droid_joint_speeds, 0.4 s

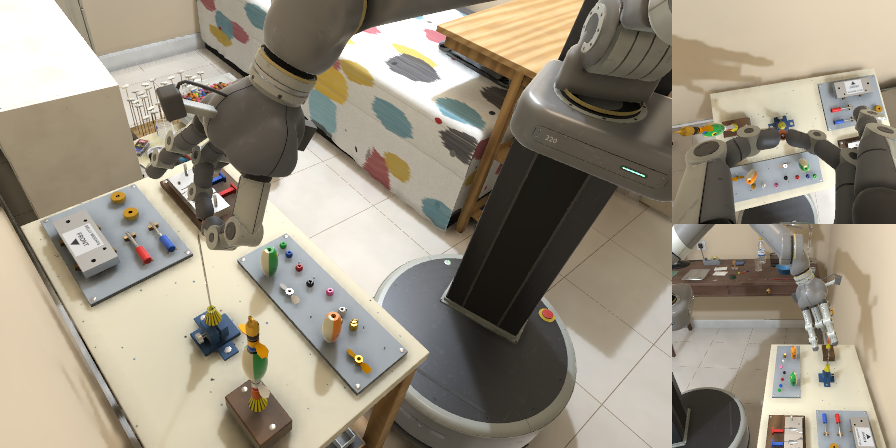R joints -26 52 -75 104 60 56 25, 647 -300 239, 40 -25 -88, -47 -88 4, 6, tips 0 -17 158, 30 99 175, 0 12 160, -30 108 170. Torso joints 761. Base. Camera 888 0 623, -62 -34 -71, -56 82 9

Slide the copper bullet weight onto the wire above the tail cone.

[0.10, 0.04, 0.06, -0.08, 0.03, 0.00, -0.02, 1.00, 0.000, 0.000, 0.000, 0.000, 0.000, 0.000, 0.000, 0.000, 0.000, 0.000, 0.000, 0.000, 0.000, 0.000, 0.000, 0.000]
